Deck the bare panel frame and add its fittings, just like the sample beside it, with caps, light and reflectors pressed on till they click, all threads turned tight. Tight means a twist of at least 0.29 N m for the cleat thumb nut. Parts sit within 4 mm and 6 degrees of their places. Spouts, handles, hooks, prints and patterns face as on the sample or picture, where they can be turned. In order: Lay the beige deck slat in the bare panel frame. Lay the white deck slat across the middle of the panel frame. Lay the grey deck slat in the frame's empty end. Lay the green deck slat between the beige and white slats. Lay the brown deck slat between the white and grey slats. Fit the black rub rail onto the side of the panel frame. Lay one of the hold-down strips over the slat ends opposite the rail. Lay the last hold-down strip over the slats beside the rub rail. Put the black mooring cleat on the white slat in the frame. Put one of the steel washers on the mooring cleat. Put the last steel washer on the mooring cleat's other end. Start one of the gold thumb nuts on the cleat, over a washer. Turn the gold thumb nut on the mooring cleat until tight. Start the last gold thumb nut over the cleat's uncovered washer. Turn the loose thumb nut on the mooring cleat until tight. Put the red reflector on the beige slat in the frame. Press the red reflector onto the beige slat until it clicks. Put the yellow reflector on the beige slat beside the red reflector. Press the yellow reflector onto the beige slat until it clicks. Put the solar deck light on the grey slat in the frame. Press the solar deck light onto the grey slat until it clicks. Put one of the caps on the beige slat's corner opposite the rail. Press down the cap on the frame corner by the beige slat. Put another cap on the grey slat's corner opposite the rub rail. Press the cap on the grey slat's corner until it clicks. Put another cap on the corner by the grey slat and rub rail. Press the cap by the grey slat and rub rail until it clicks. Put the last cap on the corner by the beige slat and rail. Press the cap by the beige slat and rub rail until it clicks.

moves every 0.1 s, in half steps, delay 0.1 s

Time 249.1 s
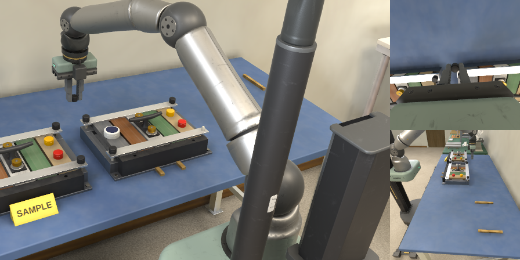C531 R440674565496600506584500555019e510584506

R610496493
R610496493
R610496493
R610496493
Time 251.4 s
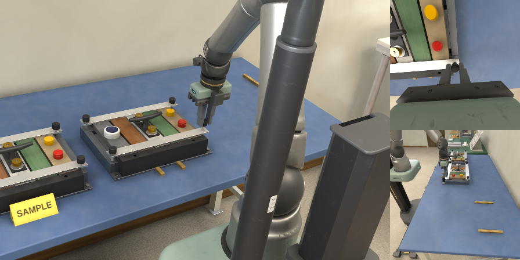C531 R527680560496600506584500555019e550561493

R499508498
R499512498
R500512500
R501514502
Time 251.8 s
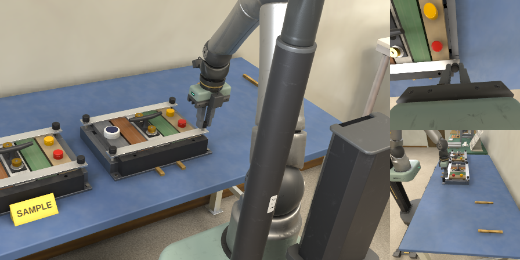C531 R527683560496600506584500555019e550562495

R500512500502500499500
hold
R500502500
hold
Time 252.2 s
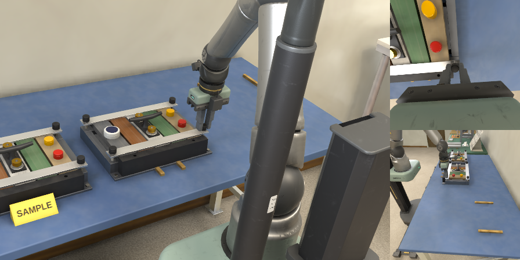C531 R527684560497600506584499555019e549562495

hold
R500502500500500500510
R500502500500500500508
hold
hold
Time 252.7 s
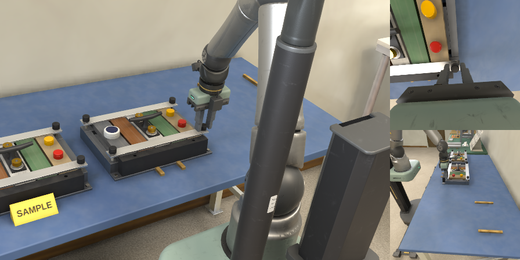C531 R527684560497600506584499555027e549562495

R500494500497500500500
R500484500496500498500
R500478500495500496500
R500480500491500494500
R500486500492500496500
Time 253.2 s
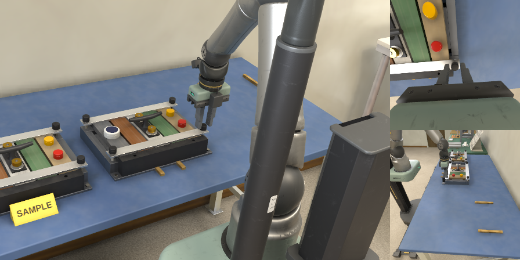C531 R527681560499600503584499555027e549562495

hold
R499500498500500500473
R500508500
R500514500
